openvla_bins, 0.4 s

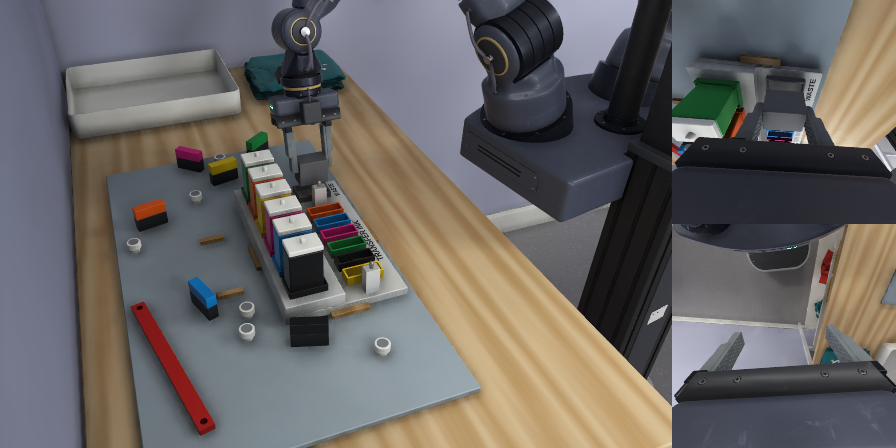R 327 -554 1197, 0 81 59, -87 29 -40, 110. L -45 -108 1084, 9 92 38, 94 -21 28, 51. Base. Camera 644, 0 -81 -59

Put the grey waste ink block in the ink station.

128 128 128 128 128 128 255 128 136 133 128 128 128 95 128 128 128
